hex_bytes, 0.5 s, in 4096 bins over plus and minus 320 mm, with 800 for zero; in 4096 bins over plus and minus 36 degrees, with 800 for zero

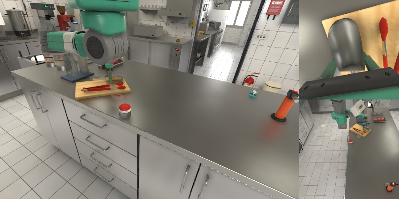R -280 445 1034, 0 100 0, 38 0 -93, 72. Base. Camera 493, 2 51 86, 100 -4 0

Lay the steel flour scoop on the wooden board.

80180182B8008008006E6800800800
